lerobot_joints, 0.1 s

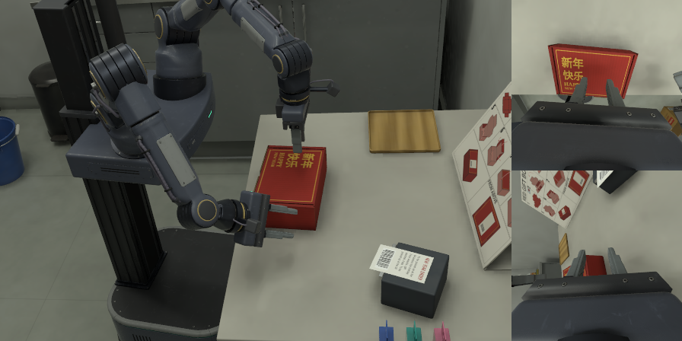R joints 41 38 -6 95 68 53 -77, 521 -399 939, 68 52 -52, -7 -65 -75, 41. L joints -45 70 -7 46 -8 78 49, 502 -187 1003, 0 0 -100, 7 -100 0, 35. Torso joints 556. Base. Camera 817 -1382 1885, -27 74 -61, 96 26 -10
{"right_j1.pos": 41.3, "right_j2.pos": 37.6, "right_j3.pos": -5.6, "right_j4.pos": 94.6, "right_j5.pos": 68.3, "right_j6.pos": 53.0, "right_j7.pos": -76.7, "right_grip.pos": 38, "left_j1.pos": -45.4, "left_j2.pos": 69.8, "left_j3.pos": -7.3, "left_j4.pos": 46.2, "left_j5.pos": -8.2, "left_j6.pos": 77.8, "left_j7.pos": 48.5, "left_grip.pos": 32, "t1.pos": 555.5, "forward.pos": 0.0, "left.pos": 0.0, "turn_left.pos": 0.0}

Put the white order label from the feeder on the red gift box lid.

{"right_j1.pos": 43.3, "right_j2.pos": 41.2, "right_j3.pos": -3.1, "right_j4.pos": 92.1, "right_j5.pos": 75.6, "right_j6.pos": 52.7, "right_j7.pos": -75.0, "right_grip.pos": 36, "left_j1.pos": -45.1, "left_j2.pos": 72.1, "left_j3.pos": -7.2, "left_j4.pos": 41.2, "left_j5.pos": -8.0, "left_j6.pos": 80.5, "left_j7.pos": 48.2, "left_grip.pos": 32, "t1.pos": 555.5, "forward.pos": 0.0, "left.pos": 0.0, "turn_left.pos": 0.0}
